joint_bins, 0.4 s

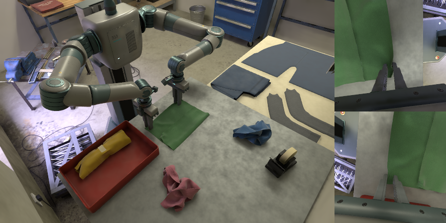R joints 102 41 -115 119 -90 71 -17, 518 -196 14, 0 0 -100, 100 5 0, 19. L joints 82 23 -88 114 -97 92 4, 505 37 13, 0 0 -100, -100 -6 0, 17. Torso joints 657. Base. Camera 1126 -593 887, -51 45 -73, 70 71 -5

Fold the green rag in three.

128 127 128 126 128 128 126 19 128 128 128 126 127 128 126 18 128 128 128 128
